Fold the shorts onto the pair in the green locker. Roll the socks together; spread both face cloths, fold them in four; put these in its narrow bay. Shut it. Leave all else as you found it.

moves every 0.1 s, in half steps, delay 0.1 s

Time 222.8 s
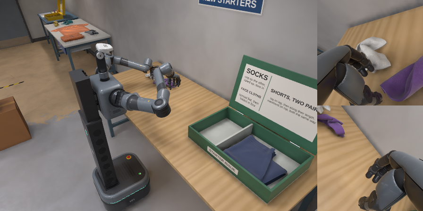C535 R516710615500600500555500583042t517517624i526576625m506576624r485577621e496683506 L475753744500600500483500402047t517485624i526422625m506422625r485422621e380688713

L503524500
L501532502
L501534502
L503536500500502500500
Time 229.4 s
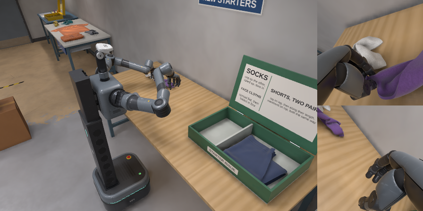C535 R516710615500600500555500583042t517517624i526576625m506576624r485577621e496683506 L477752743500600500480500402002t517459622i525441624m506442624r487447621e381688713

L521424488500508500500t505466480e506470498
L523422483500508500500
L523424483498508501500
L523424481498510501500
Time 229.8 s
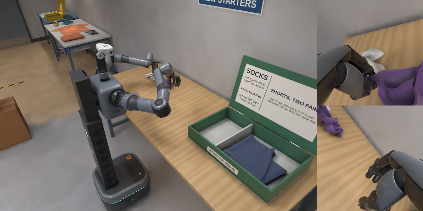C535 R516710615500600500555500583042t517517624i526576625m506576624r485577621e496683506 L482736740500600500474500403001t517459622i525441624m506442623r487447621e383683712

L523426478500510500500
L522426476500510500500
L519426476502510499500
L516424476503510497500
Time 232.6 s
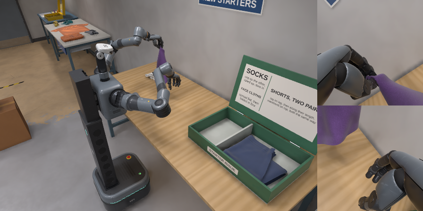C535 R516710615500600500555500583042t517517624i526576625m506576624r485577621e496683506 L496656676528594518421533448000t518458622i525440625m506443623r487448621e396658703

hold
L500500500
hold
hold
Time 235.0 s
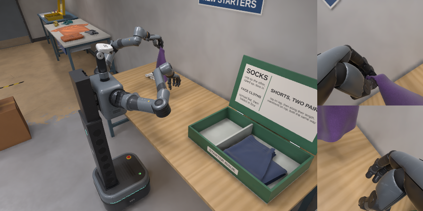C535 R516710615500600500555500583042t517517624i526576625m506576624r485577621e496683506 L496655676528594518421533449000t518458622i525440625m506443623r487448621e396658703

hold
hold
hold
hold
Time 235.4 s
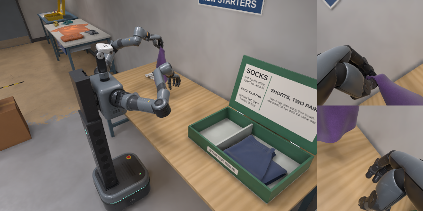C535 R516710615500600500555500583042t517517624i526576625m506576624r485577621e496683506 L496655676528594518421533449000t518458622i525440625m506443623r487448621e396658703

hold
hold
hold
hold
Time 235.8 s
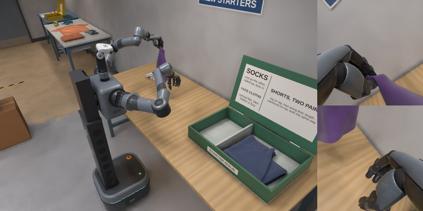C535 R516710615500600500555500583042t517517624i526576625m506576624r485577621e496683506 L496655675528594518421533449000t518458622i525440625m506443623r487448621e396658703

hold
hold
hold
hold
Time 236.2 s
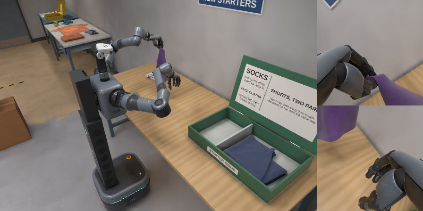C535 R516710615500600500555500583042t517517624i526576625m506576624r485577621e496683506 L496655676528594518421533449000t518458622i525440625m506443623r487448621e396658703

hold
hold
hold
hold
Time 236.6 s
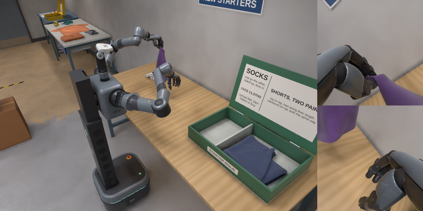C535 R516710615500600500555500583042t517517624i526576625m506576624r485577621e496683506 L496655675528594518421533449000t518458622i525440625m506443623r487448621e396658703

hold
hold
hold
hold
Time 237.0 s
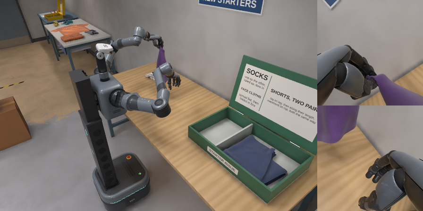C535 R516710615500600500555500583042t517517624i526576625m506576624r485577621e496683506 L496655676528594518421533449000t518458622i525440625m506443623r487448621e396658703

hold
hold
hold
hold
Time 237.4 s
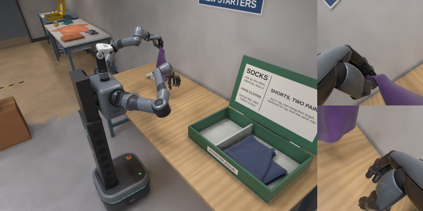C535 R516710615500600500555500583042t517517624i526576625m506576624r485577621e496683506 L496655676528594518421533449000t518458622i525440625m506443623r487448621e396658703

hold
hold
hold
hold
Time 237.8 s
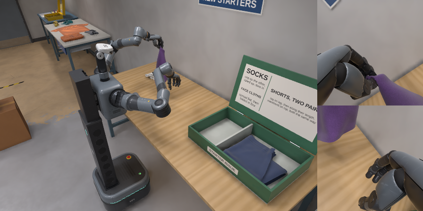C535 R516710615500600500555500583042t517517624i526576625m506576624r485577621e496683506 L496655676528594518421533449000t518458622i525440625m506443623r487448621e396658703

hold
hold
hold
hold
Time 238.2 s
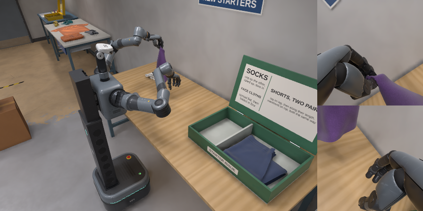C535 R516710615500600500555500583042t517517624i526576625m506576624r485577621e496683506 L496655676528594518421533449000t518458622i525440625m506443623r487448621e396658703

hold
hold
hold
hold
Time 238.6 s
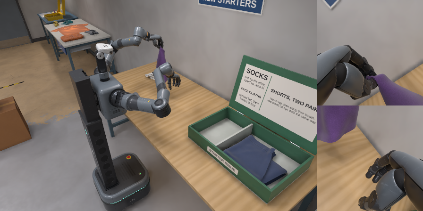C535 R516710615500600500555500583042t517517624i526576625m506576624r485577621e496683506 L496655676528594518421533449000t518458622i525440625m506443623r487448621e396658703

hold
hold
R500500500503500500500 L500500500499494498500
R497500500507500502500t500499500i500501500m500501500 L500502500497486500500
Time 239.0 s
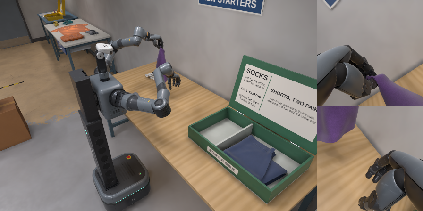C535 R516710615500600501555500583042t517517624i526576625m506576624r485577621e496683505 L496655676528594518421533448000t518458622i525440625m506443623r487448621e396658703

R496500498511498504500 L501504502494478500500
R496500498514498504500i500502500m500502500r500501500 L503504500493474501500
R497502500514498504500t500499500m500501500 L501504502491470502500
R496502501514498504500t500498500m500501500r500502500 L503504503491470502500
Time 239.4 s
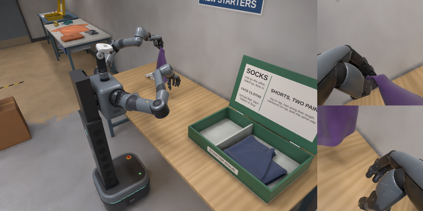C535 R515710615497600509554494584044t517517624i526577625m506577625r485577621e492682501 L496656676525595518431531435000t518458622i525440625m506443623r487448621e401657701

R496502501515498506500i500501500m500501500 L503506503493470501500e524484482
R496502501515498506500i500501500 L503506503493470501500t505466480e517478480
R496500501514498504500i500501500m500501500 L501504502490468501500e513472478
R494500500514498504500t500499500i500502500m500501500r500501500 L501504502490468501500m500511495e512470477
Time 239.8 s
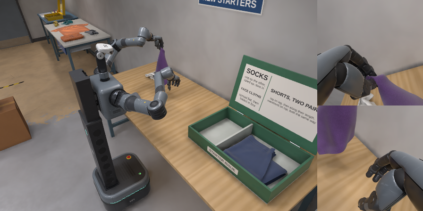C535 R514710616494598519553487584047t517515624i526578625m506578625r485579621e488680497 L497658677520596517448525419000t517458622i525441625m506443623r487448621e405652697

R496502498515498506500m500501500 L503504503493470501500e511468475
R497502500515498506500t500498500m500502500r500502500 L501504504493470501500e509470474
R496502501514498504500i500501500 L503504503491470502500e511470473
R496502501514498504500i500501500r500502500 L503504503491470502500m500512495e511472473
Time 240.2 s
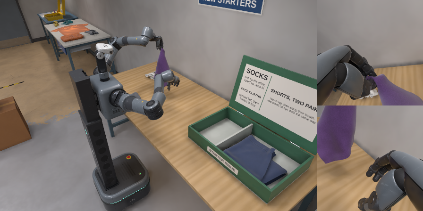C535 R513711616490595529552480583049t516514624i527580625m506580625r484580621e484677494 L497659677516598515468519407000t516458621i525441625m506443624r487448621e407646691

R496502501515498506500i500501500m500501500 L503504503490470501500e511474473
R496502501515498506500t500498500i500502500m500501500 L501504504492470499500r500501500e510476471
R496502501514498504500i500501500 L500504503493470501500t507465480e511476470
R496502501514496504500i500502500m500501500r500501500 L500504503491470502500i498525488e513476468
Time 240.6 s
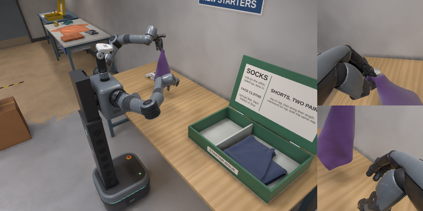C535 R512711617486591539552473581052t516512624i527581625m506581625r484581621e480674491 L497660678512599512489513401000t515458622i524442625m506442624r487448621e409641685

R496504501515496506500i500501500m500501500 L503506503490470501500e514478467
R496504501515498506500t500499500i500501500m500502500r500502500 L503506503492470499500m500513494e514480467
R494502500512498505500i500501500 L503504503493470501500e514482467
R494502500514498504500t500498500r500502500 L501504504491470502500e516480463
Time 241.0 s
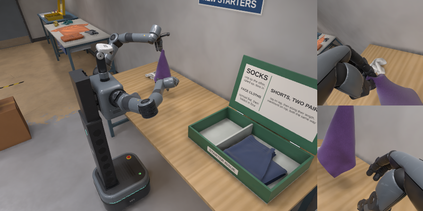C535 R511711618482586548551467579055t516511624i527582625m506583625r484583621e478672490 L498661678509599507512506401000t515458622i524442625m506442625r487449621e412636678

R496502501515498506500i500501500m500501500 L501504504490470501500e515480461
R496504501515498506500i500502500m500501500 L503504503490470501500e516482460
R496502501514498504500m500501500 L503504503491470502500e518484459
R496504501514498504500t501498500m500502500r500501500 L501506504493470501500e518486456
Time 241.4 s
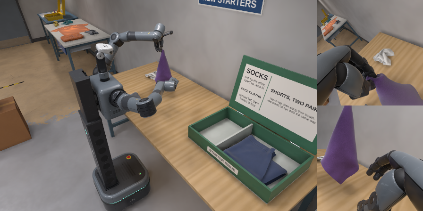C535 R510712618478579557551460576058t516510624i527584625m506584624r484584621e476670490 L498663679507600502534500406000t514458622i524443625m506442625r487449621e416633670

R497504500512498505500 L501504504493470501500e518488453
R497504500512498505500i500501500r500502500 L501504504492470499500e522492452
R496504501514498504500t500499500 L501504504490468501500e526496450
R494502502515498506500i500501500m500501500 L500504503491470502500e526500447
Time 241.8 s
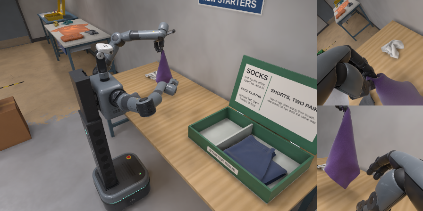C535 R509713618474573564552454573060t517508624i527585625m506585624r484585621e476671490 L498664680506600498554494416000t514458622i524443625m506442625r487449621e420631660

R496500501511498504500 L501502502494478500500e522500455
R497498500507498502500 L501502502497486500500e515502469
R497498500504498502500 L500500500497492500500
Le508502488
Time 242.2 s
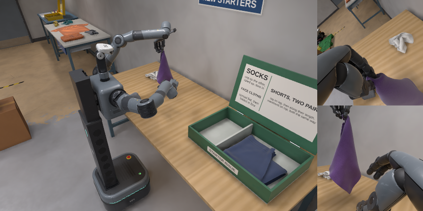C535 R508712619472567569552450569061t517508624i527585625m506586624r484586621e477672490 L499665680506600495566492426000t513458622i524444625m506442625r487449621e424631653

L498500501500498500500
hold
hold
hold
